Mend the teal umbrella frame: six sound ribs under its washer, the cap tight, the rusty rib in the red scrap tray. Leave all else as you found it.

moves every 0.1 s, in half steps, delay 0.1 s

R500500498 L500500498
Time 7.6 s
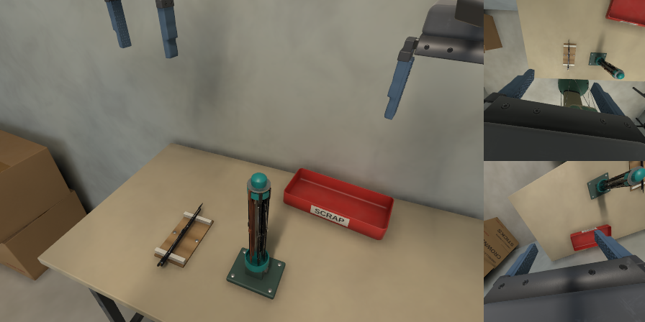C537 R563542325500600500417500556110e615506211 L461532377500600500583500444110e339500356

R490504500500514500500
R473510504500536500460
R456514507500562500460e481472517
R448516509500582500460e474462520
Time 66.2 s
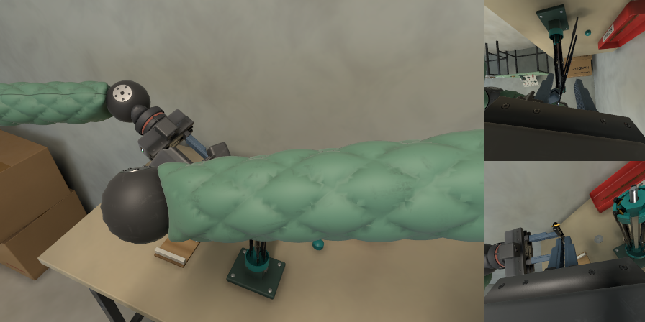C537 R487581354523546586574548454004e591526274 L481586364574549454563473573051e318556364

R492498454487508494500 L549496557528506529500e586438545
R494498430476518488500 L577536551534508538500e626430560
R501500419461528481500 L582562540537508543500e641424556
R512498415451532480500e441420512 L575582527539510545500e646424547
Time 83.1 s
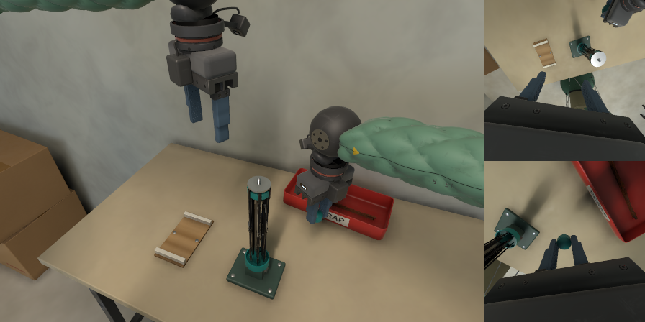C537 R540610355500600500576500566025e611535252 L483555352501600500560499420070e359511372

R457388491500404500500 L400494550e405544486
R454390486500402500500 L401502548e405550484
R449396479500404500500 L402508542e410552481
R444402472500408500500 L407510537e417550478
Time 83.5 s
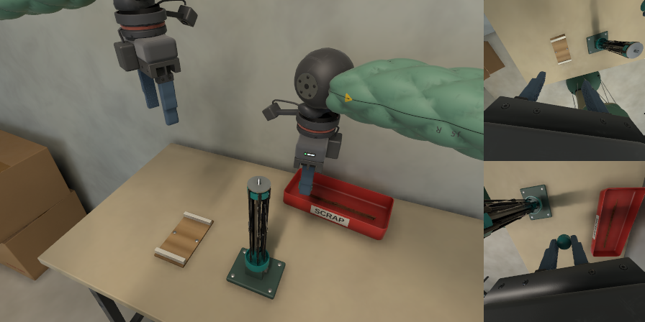C537 R530586353500600500516500599025e608528253 L462555363501600500560499420070e338521367

R435408463500412500500 L422506529
R428422456498422500500 L444502519
R427444451498438500500 L470500507
R435466453500458500500
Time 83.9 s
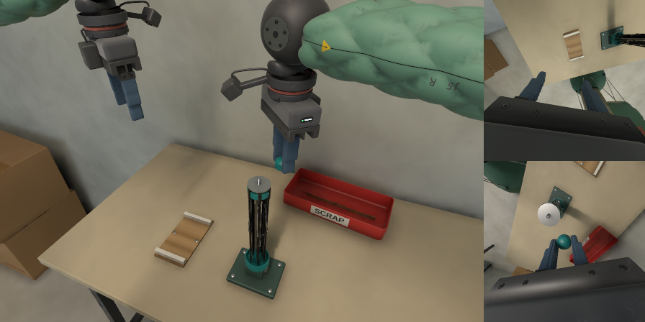C537 R518571345500600500464500593025e605524255 L449556368501600500560499420070e327528364

R455496464500478502500e492496509
R475518478
R488520490
R497508495500500500500 L500500498
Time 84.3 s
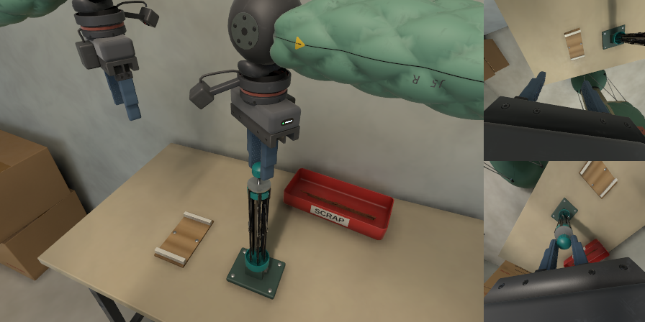C537 R509571339500600499451500587025e603523257 L449556368500600500560500420070e327529364

hold
R501500496
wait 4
R503500496
hold
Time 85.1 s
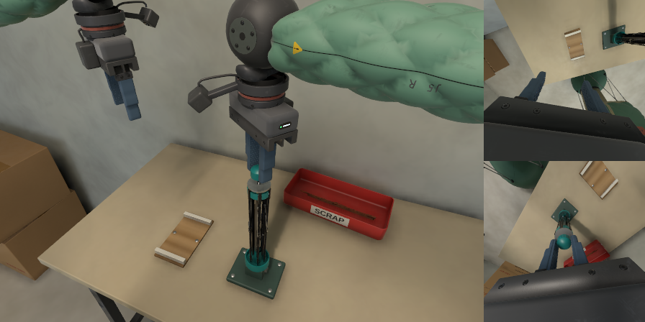C537 R509571339500600499451500587025e603523257 L449556368500600500560500420070e327529364

hold
hold
R500502498500484500500
R500508500502456500500
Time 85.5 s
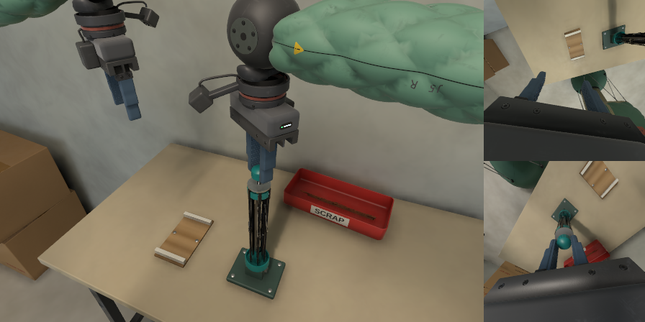C537 R509571339500600499450500587025e604523256 L449556368500600500560500420070e327529364

R502510500502434500500
R500508498500422500500e504532513
R498504498500412500500e502528512
R498504498500408500500
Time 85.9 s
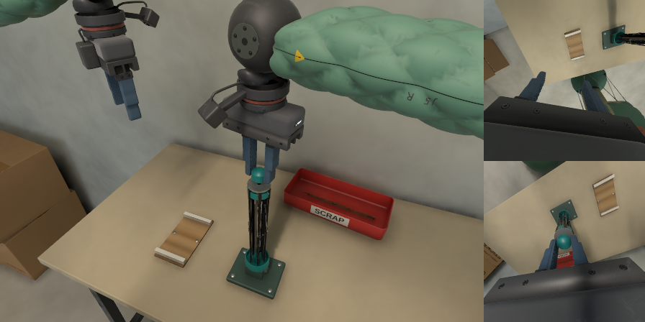C537 R509573339500600500411500545025e605530259 L449556368500600500560500420070e327529364

R499502496500408500500
R501500496500410500500e504532511
R501500496502408500500
R503500496502408500500
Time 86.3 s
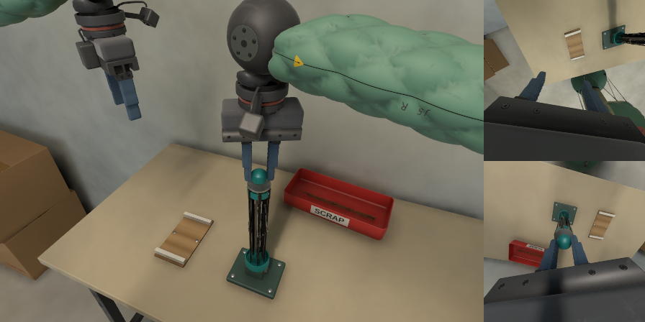C537 R509573339499600500401499487025e605535261 L449556368500600500560500420070e327529364

R502502498500416498500e500526510
R500504498500448498500
R500506498
R501508496500498500500
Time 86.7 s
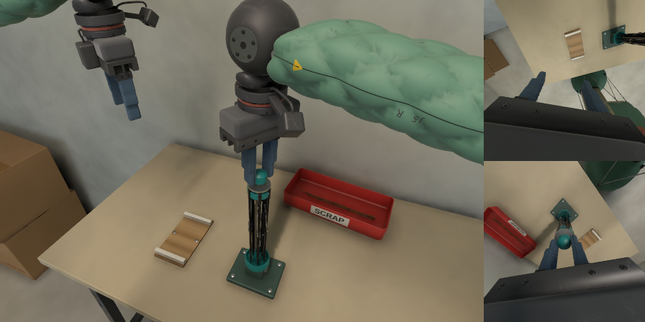C537 R509573339500600500418500442025e606540262 L449556368500600500560500420070e326528364

R501506496
R500504498
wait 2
R502504498500544500500
R502504498500586500500
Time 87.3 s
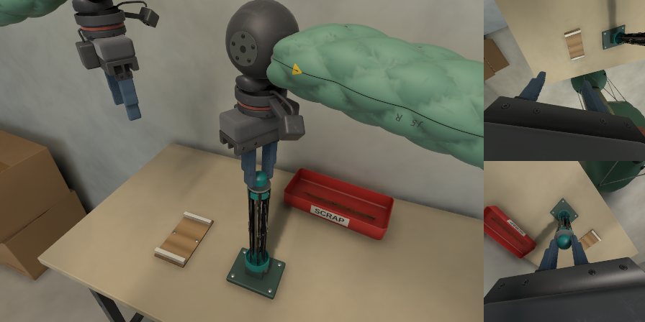C537 R509574339500600500417500445025e606540262 L449556368500600500560500420070e327528364

R502504498500604500500e497470491
R500504498500606500500
R500504498500610500500e496464489
R500504498500610500500
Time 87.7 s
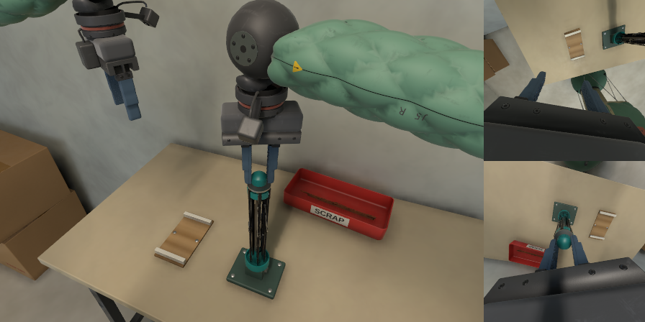C537 R509574339500600500400500506025e605535261 L449556368500600500560500420070e327528364

R500504498500608500500
R498504498502606500500e496468489
R498504498502608500500
R498504498500606500500e491464490
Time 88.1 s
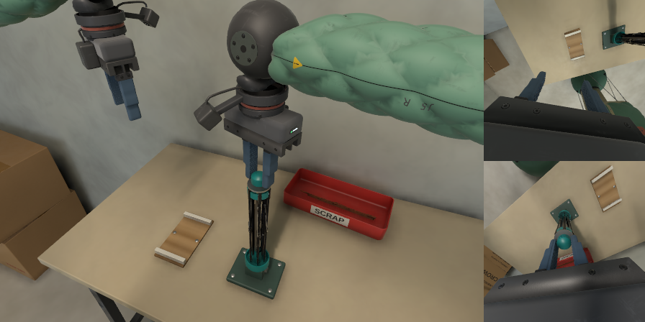C537 R509574339500600500434500575025e604527258 L449556368500600500560500420070e327529364

R498504498500606500500
R498504500502608500500e489462490
R498504500502608500500
R498504500500610500500e485460491
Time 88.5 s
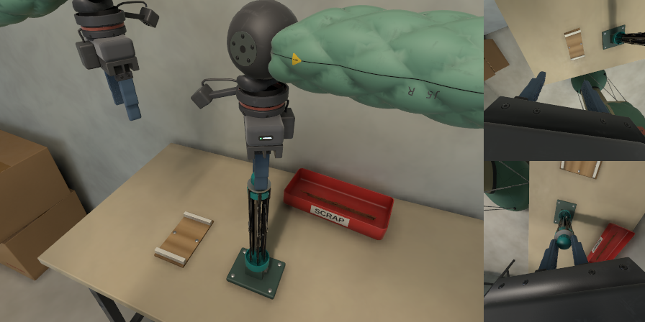C537 R509574339500600500516500599025e602517255 L449556368500600500560500420070e327529364

R498504500500606500500
R498504502502608500500e483458491
R498504502502608500500
R498504502502606500500e479454490
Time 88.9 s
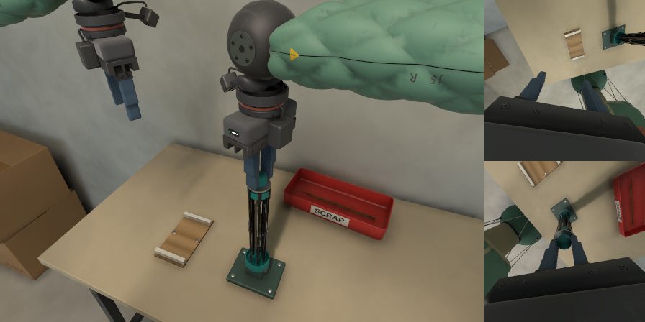C537 R509574339500600499574501567025e600510253 L449556368500600500560500420070e327529364

R500504502502606500500
R500504502502608500500
R500504502502608500500e471452491
R500504502500608500500
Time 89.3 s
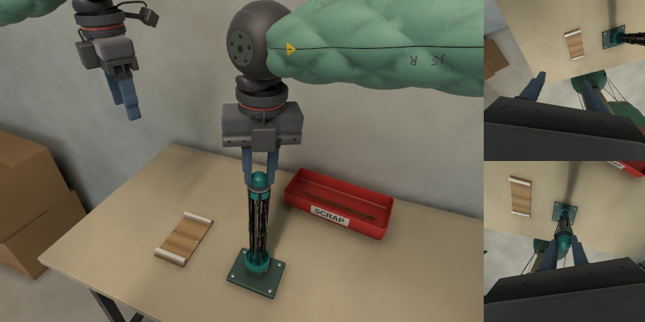C537 R509574339500600499599500486025e594498249 L449556368500600500560500420070e326528364

R500504502500608498500
R502504502502608498500e463446490
R502504502502608498500
R502504502500610498500e453442490
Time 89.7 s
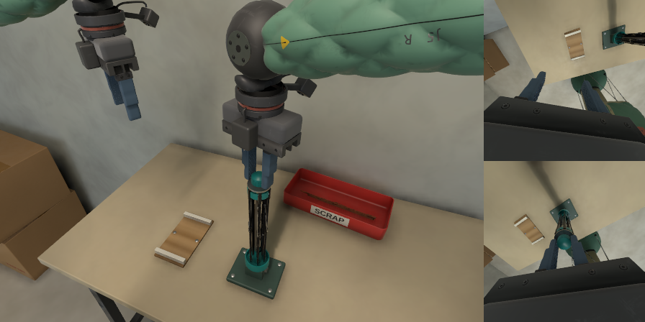C537 R509574339499600499560500420025e587486246 L449556368500600500560500420070e327528364

R502504500500608498500
R502504500500606498500
R502504500500606498500e441442490
R502504500500600498500
